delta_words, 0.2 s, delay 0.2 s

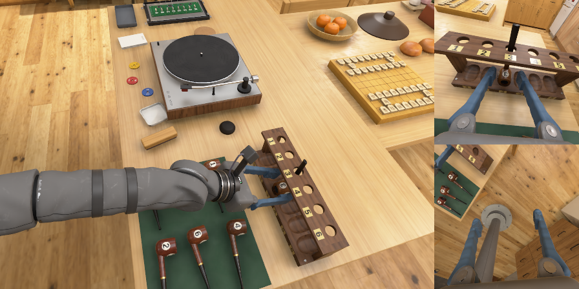R 241 310 -60, 0 100 0, 91 0 -41, 124. L 177 542 265, 85 47 25, 28 0 -96, 50. Camera 596, 4 82 57, 100 -5 0

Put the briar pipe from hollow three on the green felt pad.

R tipaway 0 L right 14 down 11 away 7 tipaway 0
